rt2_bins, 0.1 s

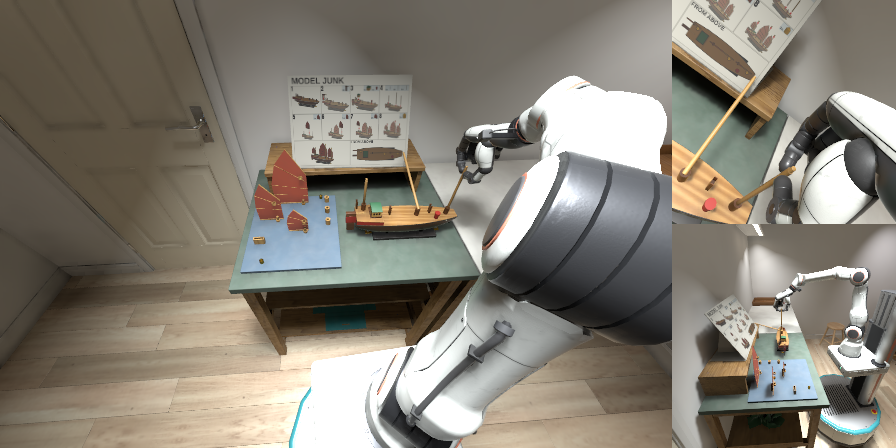R 548 -308 227, 7 -1 -100, 99 -7 7, 0, tips 24 51 154, 26 78 157, 9 64 89, -14 61 79, -31 58 74. Base. Head -8 47. Camera 20 144 648, 67 -9 -73, -14 -99 0

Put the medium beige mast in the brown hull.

0 128 128 128 128 128 128 252 128 127 128 128 129 128 128 128 128 128 128 128 128 128 128 128 128 128 128 128
